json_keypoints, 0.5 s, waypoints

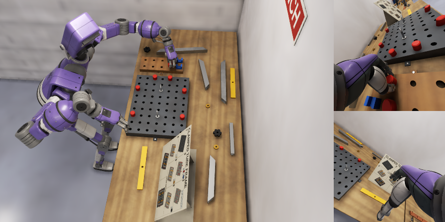R 347 -381 367, 0 0 -100, 100 0 0, 96, tips 15 -12 123, 21 106 124, 4 106 125, -13 107 122. L 541 316 57, 0 0 -100, -49 87 0, 21, tips 15 -27 124, 24 -63 126, 6 -63 125, -10 -41 60. Base. Camera 683 -1081 1529, -7 56 -82, 100 9 -2
{"right": {"points": [347.2, -381.4, 486.7, 288.8, -381.5, 366.9, 404.8, -381.3, 366.5], "thumb": [14.9, -12.0, 123.1], "index": [21.1, 105.7, 124.2], "middle": [4.0, 106.3, 125.3], "ring": [-12.5, 106.7, 121.6]}, "left": {"points": [540.7, 316.8, 177.2, 530.7, 334.3, 57.1, 551.0, 298.6, 57.2], "thumb": [14.9, -27.2, 124.1], "index": [24.0, -63.2, 125.7], "middle": [5.8, -63.4, 125.1], "ring": [-9.7, -40.6, 60.3]}, "base": [0.0, 0.0, 0.000]}

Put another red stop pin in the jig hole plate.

{"right": {"points": [346.0, -381.1, 486.9, 288.0, -381.2, 366.8, 404.0, -381.2, 366.9]}, "left": {"points": [525.2, 264.8, 237.2, 518.0, 275.7, 117.1, 533.1, 253.9, 117.2], "thumb": [16.9, -46.1, 118.3], "index": [22.1, -51.4, 122.0], "middle": [5.6, -53.8, 121.0], "ring": [-9.7, -41.7, 56.4]}, "base": [0.0, -0.1, 0.000]}
